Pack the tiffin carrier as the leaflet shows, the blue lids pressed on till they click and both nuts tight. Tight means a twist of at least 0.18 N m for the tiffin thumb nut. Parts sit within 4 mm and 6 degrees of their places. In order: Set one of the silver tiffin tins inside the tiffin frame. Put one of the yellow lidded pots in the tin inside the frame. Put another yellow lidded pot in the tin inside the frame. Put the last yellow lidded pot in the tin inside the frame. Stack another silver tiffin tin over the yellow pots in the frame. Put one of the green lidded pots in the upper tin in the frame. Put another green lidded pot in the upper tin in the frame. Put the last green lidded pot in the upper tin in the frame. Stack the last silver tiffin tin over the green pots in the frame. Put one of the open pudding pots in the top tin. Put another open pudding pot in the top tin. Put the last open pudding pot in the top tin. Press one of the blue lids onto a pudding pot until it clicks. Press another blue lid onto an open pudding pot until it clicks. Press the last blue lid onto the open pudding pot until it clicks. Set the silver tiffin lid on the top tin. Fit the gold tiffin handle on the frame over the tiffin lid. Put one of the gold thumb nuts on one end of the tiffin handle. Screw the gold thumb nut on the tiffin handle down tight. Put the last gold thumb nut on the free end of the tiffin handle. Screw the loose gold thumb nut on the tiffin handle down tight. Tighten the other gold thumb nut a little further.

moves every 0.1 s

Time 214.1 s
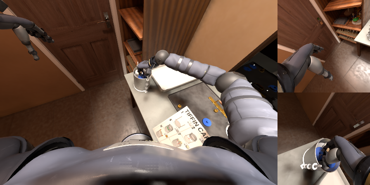C559 R504630363500600501416499555003t516534624i516558625m506544563r490543556l478542551e592577307 L397560340500600500501500400096t515512623i521394624m504394625r487393622l472396602e362554258

Rt500497500i500502500
Rt500496500i500504500
Rt500495501i499505501
Rt500492501i499509501m500500502r500499502l501498502
Rt499491501i499510501m500499507r500498507l500499503
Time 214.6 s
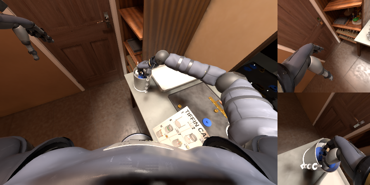C559 R504630362500600501416499555005t516532623i516559625m506544564r490542557l478541552e592577307 L397560340500600500501500400096t515512623i521394624m504394625r487393622l472396602e362554257

R501505499t499489501i499513501m500500506r500498506l501498506
R501500499t499488501i499512501m500500503
R501493500t499489501i498511501m500500502r500500502l500500503
R501482500t499493501m500500502r500500502l500500502
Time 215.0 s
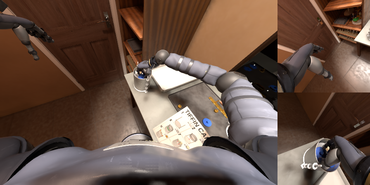C559 R505629362500600500416500555020t515523624i515571625m506544569r490540563l479539557e593577307 L398560340500600500501500400096t515512623i521394624m504394625r487393622l472396602e362554257

R502470500t500504500i500498500m500500505r500500503l500499502e505482504
R509460500500501500500t501512499i502491499m500500502r500500501l500499501e510478502
R519456500500502500500t501506500i501494500m500500503r500500501l500500501
R533462499500503500500t500503500
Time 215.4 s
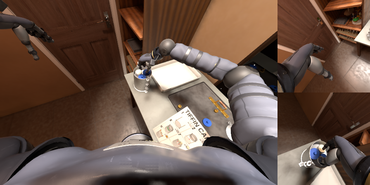C560 R509613362500600500417500556013t515528624i516568625m507544573r490540565l478539559e597569307 L398560340500600500501500400096t515512623i521394624m504394625r487393622l472396602e362554257

R545473498499505500500t500505499i500495499m500500499r500500499l500500499
R552486495499507500500t500498500i499500500m500500501r500500501l500500501
R554495492500508500500t500498500
R554502488500509500500e537492465
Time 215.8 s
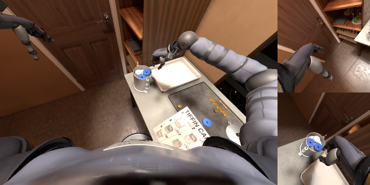C560 R526606360500600500422500563012t515529624i515566625m507543574r490540565l478539559e611565297 L397560340500600500501500400096t515512623i521394624m504394625r487393622l472396602e362554257

R553504484500509500500e535491462
R552505481499510500500
R551507478499510500500
R549508476500510500500
